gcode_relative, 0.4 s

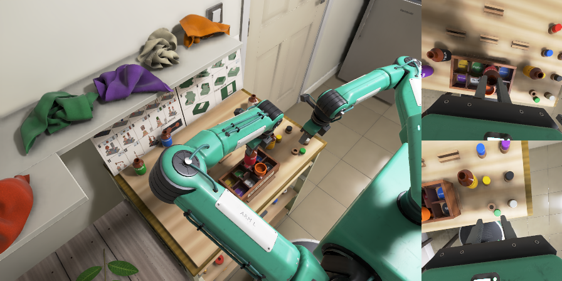R 410 -230 133, 18 0 -98, 1 -100 0, 41. L 503 -20 163, 17 0 -99, 1 -100 0, 22. Base. Camera 163 466 953, 47 -40 -79, -68 -74 -3

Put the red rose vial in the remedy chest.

T2 G91 G1 X-0.4 Y0.1 Z-36.6 A-0.3 B-0.2 C0.0 S12.0
